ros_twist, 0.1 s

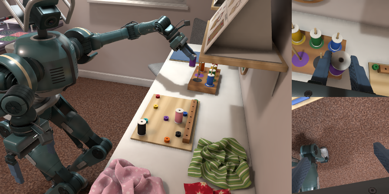R 336 -423 60, 0 0 -100, 0 -100 0, 110. L 608 324 168, 77 1 -64, 2 -100 1, 31. Base. Camera 793 -769 571, -31 81 -50, 93 37 3

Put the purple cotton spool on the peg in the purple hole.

right_twist: {linear: {x: 0.000, y: 0.000, z: 0.000}, angular: {x: 0.00, y: 0.00, z: 0.00}}
right_gripper: {position: 0.110}
left_twist: {linear: {x: 0.061, y: 0.141, z: 0.002}, angular: {x: 0.00, y: 0.00, z: 0.00}}
left_gripper: {position: 0.025}
cmd_vel: {linear: {x: 0.000, y: 0.000}, angular: {z: 0.00}}
